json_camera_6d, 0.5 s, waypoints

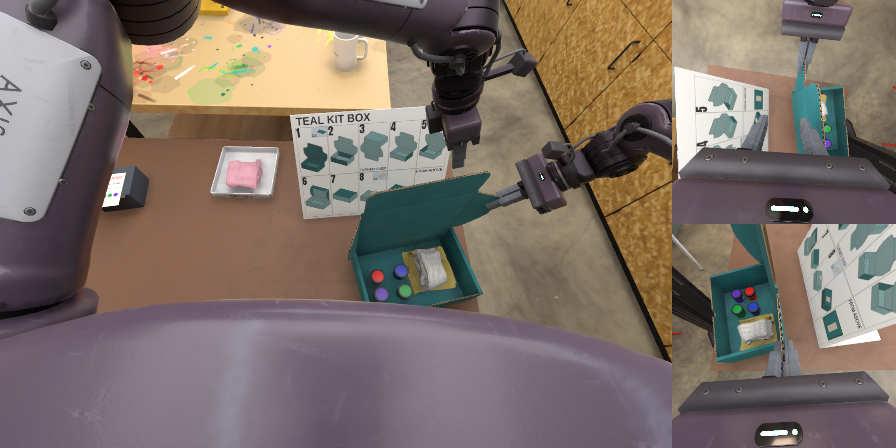R 355 -48 622, -64 36 68, -3 -89 45, 2. L 226 -140 520, 34 42 84, 2 89 -45, 46. Base. Camera 740, 0 -45 -89
{"right": {"position": [0.355, -0.048, 0.622], "rotation": [-0.768, -0.269, -0.581, -0.028, -0.893, 0.450], "gripper": 0.002}, "left": {"position": [0.226, -0.140, 0.520], "rotation": [0.940, -0.174, -0.294, 0.023, 0.892, -0.451], "gripper": 0.046}, "base": [0.000, 0.000, 0.000]}

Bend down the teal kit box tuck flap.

{"right": {"position": [0.355, -0.048, 0.622], "rotation": [-0.767, -0.272, -0.582, -0.024, -0.893, 0.450], "gripper": 0.000}, "left": {"position": [0.177, -0.118, 0.484], "rotation": [0.904, -0.259, -0.339, 0.094, 0.897, -0.433], "gripper": 0.039}, "base": [0.000, 0.000, 0.000]}
